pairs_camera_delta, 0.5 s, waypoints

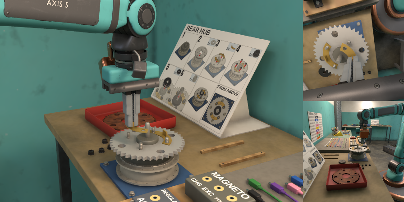R -43 41 811, 0 95 32, -89 15 -44, 2. Base. Camera 438, 0 -95 -32

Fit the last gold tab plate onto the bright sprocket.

position x=-5 y=+20 z=+0 rotation rx=-0.2 ry=+0.0 rz=+0.1 grip=-2 | base forward=+0 left=+0 turn_left=+0.0
